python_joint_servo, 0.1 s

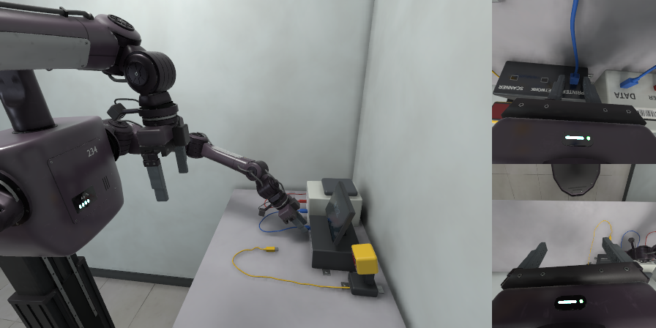R joints 147 22 -104 107 -84 53 171, 373 -52 1265, 0 0 -100, 0 100 0, 110. L joints 60 46 -76 74 -35 -24 92, 693 272 892, 63 -6 -78, 10 100 0, 36. Torso joints 785. Base. Camera 572 -474 1479, -10 91 -40, 99 8 -7
right.servo_j([2.571, 0.381, -1.819, 1.868, -1.462, 0.920, 2.989])
right.gripper.move(0.110)
left.servo_j([1.051, 0.807, -1.323, 1.292, -0.609, -0.424, 1.610])
left.gripper.move(0.036)
torso.move(0.785)
base.move(0.000, 0.000, 0.000)

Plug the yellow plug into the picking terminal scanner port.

right.servo_j([2.573, 0.382, -1.817, 1.870, -1.463, 0.921, 2.990])
left.servo_j([1.068, 0.859, -1.311, 1.388, -0.664, -0.455, 1.663])
